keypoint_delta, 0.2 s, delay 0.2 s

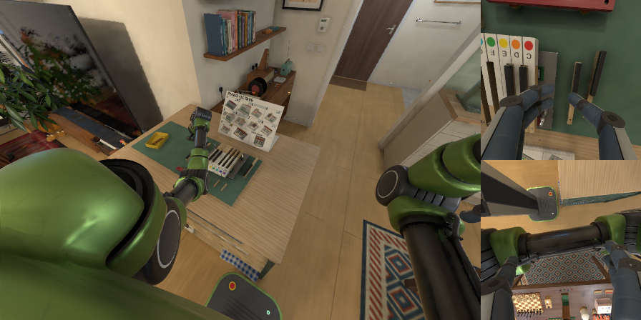R 297 216 21, 0 100 0, 50 0 87, 126, tips 0 -75 146, 12 74 147, -12 74 147. L -239 670 707, 4 100 -5, -88 6 48, 20, tips 0 19 146, 12 -18 147, -12 -17 147. Base. Head 30 48. Camera 1663, 0 75 67, 100 0 0

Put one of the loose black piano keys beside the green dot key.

R500500500 L436524523499500509506499504t500500500i500500500m500500500 B500500500
